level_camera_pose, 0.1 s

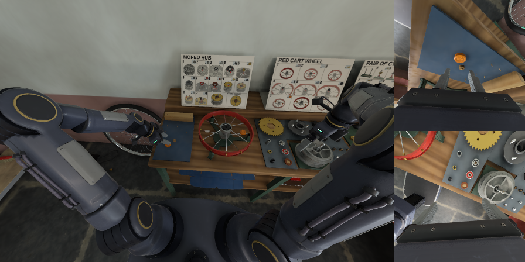R 457 462 302, 0 100 0, 90 0 43, 110. L -166 622 429, 47 86 22, -42 0 91, 44. Base. Head 5 52. Camera 679, 0 79 62, 100 0 0
R614616326500600500590500543110 L459656357547586522458500591044 B500500500 E500500

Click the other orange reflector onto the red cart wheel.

hold
